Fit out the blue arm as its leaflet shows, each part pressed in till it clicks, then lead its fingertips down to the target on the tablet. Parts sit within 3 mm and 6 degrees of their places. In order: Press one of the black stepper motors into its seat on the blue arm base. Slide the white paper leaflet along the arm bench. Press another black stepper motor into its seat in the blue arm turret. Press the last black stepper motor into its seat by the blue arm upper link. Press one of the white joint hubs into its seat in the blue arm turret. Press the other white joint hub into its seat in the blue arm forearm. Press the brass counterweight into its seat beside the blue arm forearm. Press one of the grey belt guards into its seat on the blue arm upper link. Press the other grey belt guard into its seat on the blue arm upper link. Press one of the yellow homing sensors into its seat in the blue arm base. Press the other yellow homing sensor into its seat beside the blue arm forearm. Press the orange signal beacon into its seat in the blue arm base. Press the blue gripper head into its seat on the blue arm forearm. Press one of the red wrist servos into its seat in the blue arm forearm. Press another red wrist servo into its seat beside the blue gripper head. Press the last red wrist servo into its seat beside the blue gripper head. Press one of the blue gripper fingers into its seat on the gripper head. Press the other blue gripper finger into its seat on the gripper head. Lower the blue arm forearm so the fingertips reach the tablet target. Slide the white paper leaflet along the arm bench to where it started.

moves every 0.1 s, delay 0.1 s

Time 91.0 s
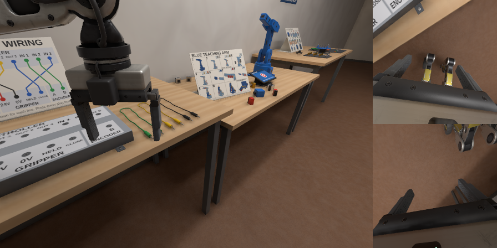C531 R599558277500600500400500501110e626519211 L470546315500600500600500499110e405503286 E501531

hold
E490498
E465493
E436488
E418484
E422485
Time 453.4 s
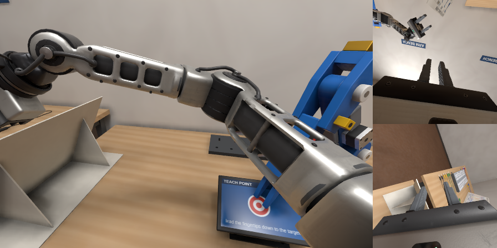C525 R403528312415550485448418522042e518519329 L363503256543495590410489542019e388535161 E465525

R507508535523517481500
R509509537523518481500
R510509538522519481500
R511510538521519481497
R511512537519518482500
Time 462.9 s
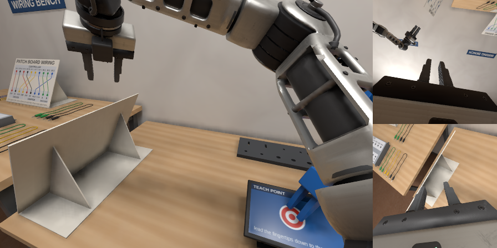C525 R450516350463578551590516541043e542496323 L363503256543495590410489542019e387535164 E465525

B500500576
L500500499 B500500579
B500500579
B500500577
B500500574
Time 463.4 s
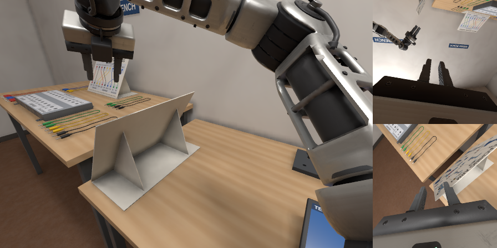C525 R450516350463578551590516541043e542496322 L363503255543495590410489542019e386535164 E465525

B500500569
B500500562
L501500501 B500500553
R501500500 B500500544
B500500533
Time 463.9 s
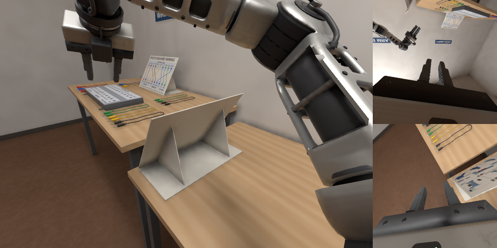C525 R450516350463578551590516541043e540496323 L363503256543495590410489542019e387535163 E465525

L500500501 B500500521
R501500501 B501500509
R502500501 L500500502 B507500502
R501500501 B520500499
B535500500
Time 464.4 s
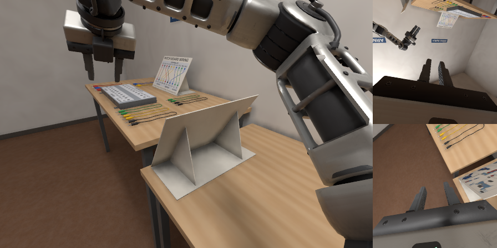C525 R451516351463578551590516541043e539496324 L363503256543495590410489542019e388535161 E465525

B548500500
B556500501
B559500501
B558500501
B553500500
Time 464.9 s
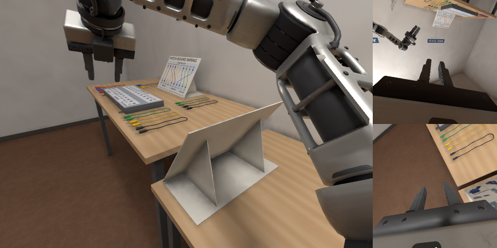C525 R451516351463578551590516541043e541496321 L363504256543495590410489542019e390535158 E465525

B543500500
B530500500
B515500500
B503500496
B498500488
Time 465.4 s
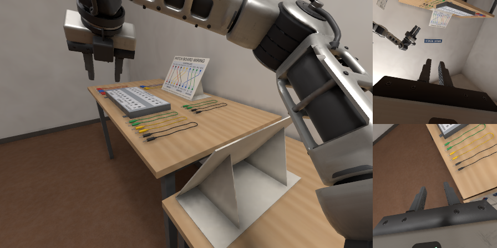C525 R451516351463578551590516541043e539496323 L363504256543495590410490542019e388535161 E465525

B498500476
L501500502 B500500464
R501500501 B501500453
B501500444
R501500500 L500500501 B501500436
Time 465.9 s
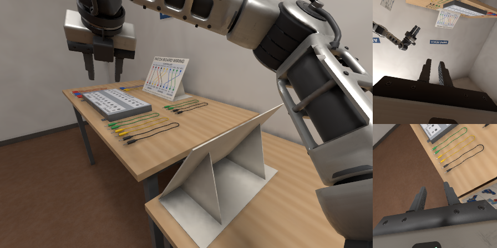C525 R451516351463578551590516541043e537496324 L364503256543495590410489542019e389535158 E465525

R501500500 B500500430
L500500501 B500500425
B500500422
B500500420
B500500421
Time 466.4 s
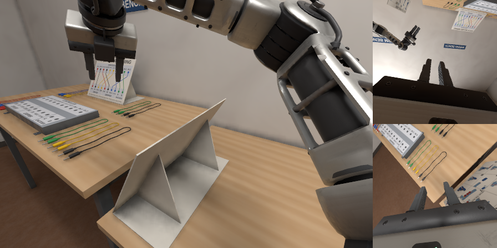C525 R451516351463578551590516541043e537496325 L363503257543495590410489542019e390535158 E465525

R501500500 B500500423
B500500427
R500500500 B500500433
B500500441
B500500450
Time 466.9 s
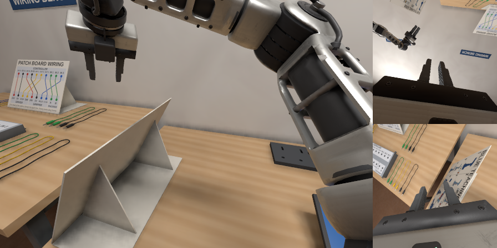C525 R451516351463578551590516541043e537496324 L363503257543495590410489542019e389535159 E465525

R499500500 L500500499 B500500459
B500500470
R499500499 B500500482
R499500499 L499500499 B500500493
R499500499 L499500498
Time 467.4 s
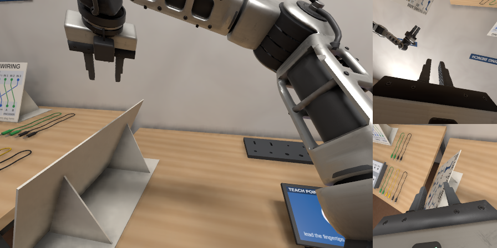C525 R451516351463578551590516541043e539496324 L364503257543495590410489542019e388535161 E465525

hold
hold
hold
R502509497498502501500
R505518493495504502500
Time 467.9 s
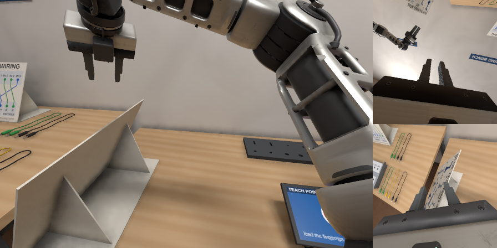C525 R451516350463578551590516540043e539496324 L363503256543495590410489542019e388535161 E465525

R508525490490510504500
R510527487486516507500
R510527486484520511500
R507526486484522514497
R503521488487520513500
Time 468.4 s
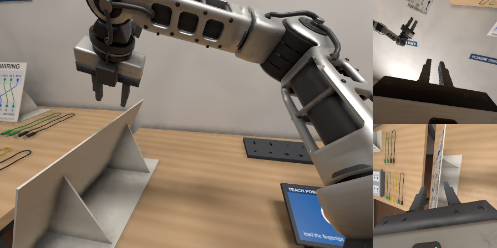C525 R455530344464583542593535511042e544501327 L363503256543495590410489542019e388535161 E465525

R498518491491516512500
R495515496496511509500
R494514500498506506500
R496509500
R499503500500501501500
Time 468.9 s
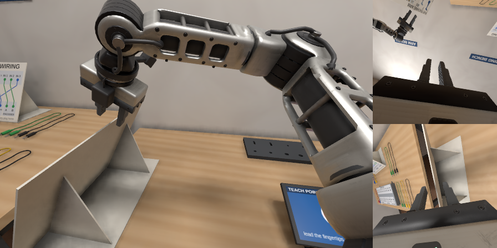C525 R454538341459582541586550486040e547505329 L363503256543495590410489542019e388535161 E465525

hold
hold
R497505502500500499500
R493511505
R490518508
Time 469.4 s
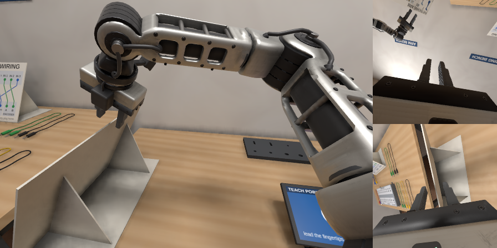C525 R453540342459581541586550486040e546506329 L363503256543495590410489542019e388535161 E465525

R490520509e492505502
R491518508
R493513507
R497507504
hold
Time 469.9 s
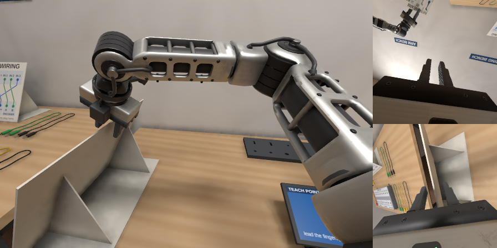C525 R448548346460582541586550486040e542509330 L363503256543495590410489542019e388535161 E465525

R500500500
R500500500500500500460
hold
hold
hold
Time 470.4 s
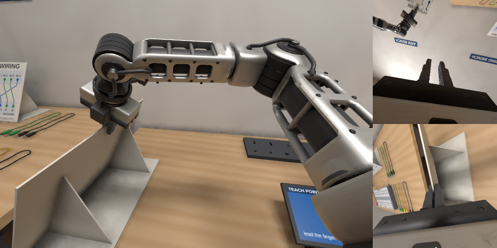C525 R448549346459581541586550486002e542509330 L363503256543495590410489542019e388535161 E465525

hold
R500498500
R500496500
R500492500
R500489500
R500491500
